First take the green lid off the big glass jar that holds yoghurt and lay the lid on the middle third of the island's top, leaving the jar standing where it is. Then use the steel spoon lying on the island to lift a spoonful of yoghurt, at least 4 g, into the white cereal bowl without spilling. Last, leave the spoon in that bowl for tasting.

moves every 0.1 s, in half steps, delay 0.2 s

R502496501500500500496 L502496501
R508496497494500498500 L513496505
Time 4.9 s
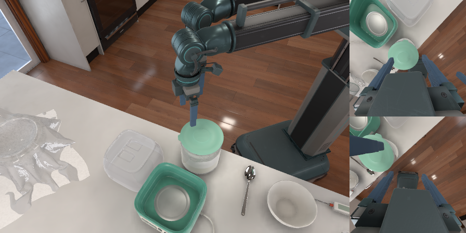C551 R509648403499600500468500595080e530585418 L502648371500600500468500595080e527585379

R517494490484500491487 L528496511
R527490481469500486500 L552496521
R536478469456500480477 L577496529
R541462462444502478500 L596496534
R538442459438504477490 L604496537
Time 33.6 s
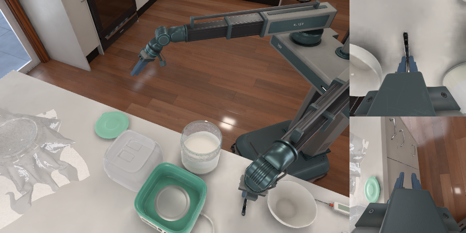C551 R439698478436576490552552568020e504650488 L552712329504599512405500531008e570650337

R502442501e504456501 L501442503e499456497
R502438501e506454502 L502436501e497454497
R502442501e504456501 L502440501e499456497
R502446501e500456500 L502442501e500456500
R502446501e500456500 L502440501e498456499
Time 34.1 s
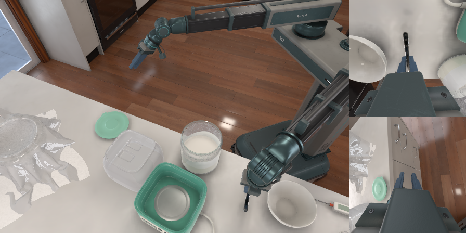C551 R439686478435575490551553568020e505640488 L552701329505599513405500531008e569640337

R502446501e500456500 L502440501e498456499
R502452501e496456500 L502446501e499456502
R502466501e492464499 L502460501e500464504
hold
hold
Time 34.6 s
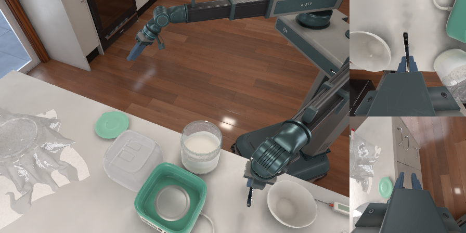C551 R439675478435576490551553568020e504627488 L552690329504599513405500531008e569627337

hold
hold
hold
L505496504499510502500
L507496505500522504500
L512496507500534506500
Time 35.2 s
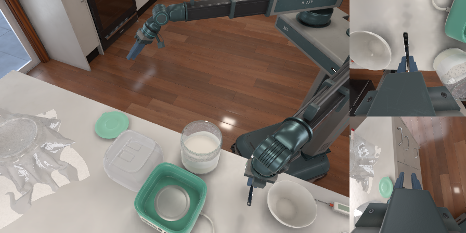C551 R439673478436576490552552568020e504625487 L552688329504599512405500532008e570625337

L516496509501546507500
L520496510501554507500
L520496510501558509500
L519496512501560509500
L519496512499560508500
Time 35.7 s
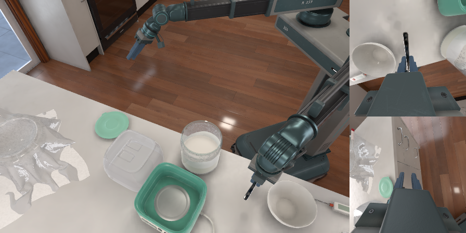C551 R439673478436576490552552568020e504625487 L555688331503599512425494566008e573625340

L520496510499558508500
L520496510501560509500
L519496512501560509500
L519496512499560508500
L520496510499560508500
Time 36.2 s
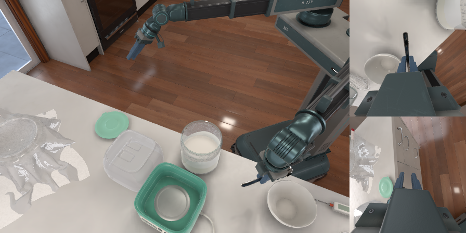C551 R439673478436576490552552568020e504625487 L560688333501599511473490596008e579625343

L520496510499560508500
L520496510498558506500
L521496513498560506500
L521496513499560508500
L520496510499560508500
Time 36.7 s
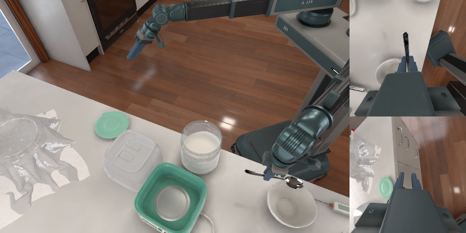C551 R439673478436576490552552568020e504625488 L565688336500600509529491595008e585625347

L520496510498560506500
L519496512498560506500
L517496511501554507500
L518494509505548509500
L517492507511540511500
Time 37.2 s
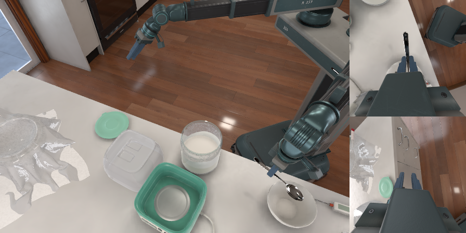C551 R439673478436576490552552568020e504625487 L570688339498600509576496565008e590625350

L513490505516534513500
L512486503523524513500
L511480500527516513500
L508472497533510515500
L505466493535504516500
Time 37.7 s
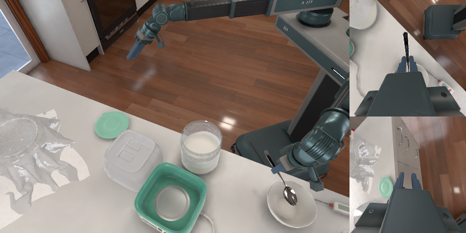C551 R439673478436576490552552568020e504625487 L574686340492596525593498537008e596625344

L503470493527500513500
L502476494518500509500
R501496503 L501486498
hold
hold
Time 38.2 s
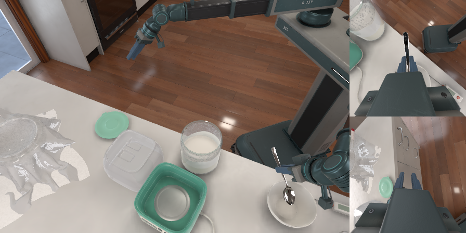C551 R439673478436576490552552568020e504625488 L574680338483587547594500534008e601625329

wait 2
R502502501 L502500501
R502514501e500518500 L502514501e498518499
R502532501e498534499 L502532501e498534499
R502546501e497544501 L502546501e497544501
R502548501e496546500 L502548501e497546503
